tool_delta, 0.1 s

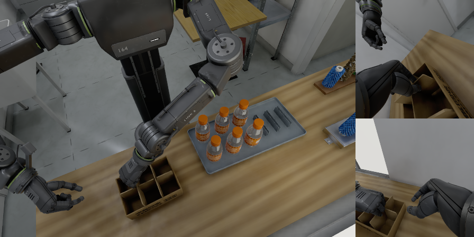R -311 532 131, 59 77 25, 40 0 -92, 6, tips 13 26 104, 13 52 105, 5 37 62, -8 34 56, -18 33 50. L -197 639 198, -1 99 -16, 88 8 47, 0, tips 13 -33 104, 14 -44 106, 6 -37 55, -9 -36 49, -18 -34 44. Base. Camera 1610, -7 83 55, 100 9 0

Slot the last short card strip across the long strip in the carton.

R500500500500500500501t500499500i500500500m500500500r500500499l500500500 L501501506t501492498i501507497m500500500r500500500l500500500 B500500500
